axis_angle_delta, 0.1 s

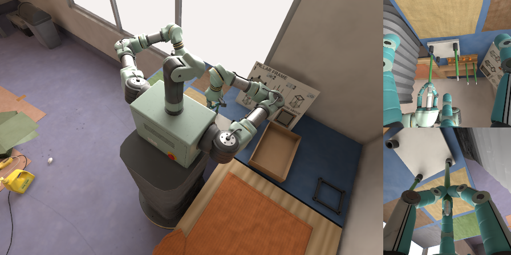R 327 -16 1029, 0 -1 -100, -54 84 -1, 5, tips 0 -9 145, 8 5 146, -11 7 146. L 453 232 1040, -10 -54 -84, 93 26 -27, 142, tips 0 82 147, 71 -41 147, -71 -41 147. Base. Camera -314 -267 1875, 47 26 -85, 58 -81 7

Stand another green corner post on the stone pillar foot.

right position: -0.3 0.5 0.0; rotation: 0.89 0.46 -0.01 0.2; gripper: 2.3; thumb: 0.0 2.2 -1.5; index: -2.9 -1.6 -2.5; middle: 3.0 -1.7 -2.4
left position: 0.0 -0.1 0.0
base: 0.0 0.0 0.0
